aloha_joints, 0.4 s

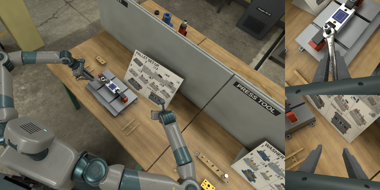R joints 87 83 -76 123 -93 69 17, 555 -413 183, 48 22 -85, 42 -91 0, 60. L joints 99 44 -101 104 -80 53 -11, 653 127 122, 20 -47 -86, -92 -39 0, 17. Torso joints 683. Base. Camera 25 -387 1239, 50 9 -86, 34 -93 10
[1.722, 0.777, -1.766, 1.811, -1.393, 0.933, -0.184, 0.14, 1.525, 1.447, -1.322, 2.150, -1.626, 1.205, 0.296, 0.47, 0.683, 0.000, 0.000, 0.000]

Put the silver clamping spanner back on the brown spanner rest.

[1.773, 0.836, -1.776, 1.777, -1.394, 0.960, -0.109, 0.00, 1.524, 1.447, -1.322, 2.150, -1.627, 1.204, 0.297, 0.47, 0.684, 0.000, 0.000, 0.000]
